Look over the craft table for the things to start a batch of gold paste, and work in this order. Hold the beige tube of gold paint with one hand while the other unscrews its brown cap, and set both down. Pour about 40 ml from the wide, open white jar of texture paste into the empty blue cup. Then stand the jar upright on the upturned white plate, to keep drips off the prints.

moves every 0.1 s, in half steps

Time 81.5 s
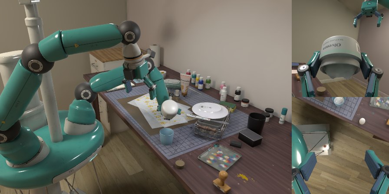C524 R495584442514597520582500443095e417544423 L526622486496450413402487512074e498585543

L494496501498500488500
L488496502496500471500
L484496502495500465500
L484498502495500467500
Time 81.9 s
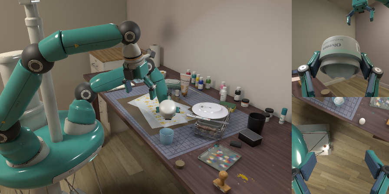C524 R495584442514597520582500443095e417544423 L523622486487450415401507512074e499586542

L490498500497500479500
L498498502501500496500
L506496501502500514500
L510496500502500527500
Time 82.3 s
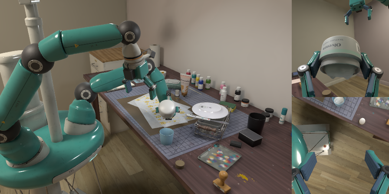C524 R495584442514597520582500443095e417544423 L524622486487450415401506512074e499587542

L512496498503500533500
L512496498503500533500
L508498499503500521500
L502498500501500504500
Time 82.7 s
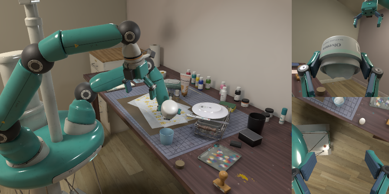C524 R494584442514597520582500443095e417544423 L526622486496450413402487512074e498585542

L493496503498500486500
L488496502496500473500
L484498502495500467500
L484498502497500467500
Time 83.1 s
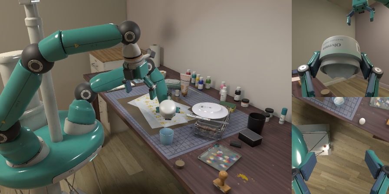C524 R495584442514597520582500443095e417544423 L523622486487450415401507512074e499587542

L490496500497500479500
L496496499499500494500
L504496501502500512500
L512496500504500527500
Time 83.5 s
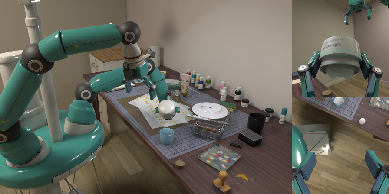C524 R495584442514597520582500443095e417544423 L523622486487450414401506512074e499587542

L514498500503500535500
L512498500503500533500
L508498499503500521500
L502496500501500504500
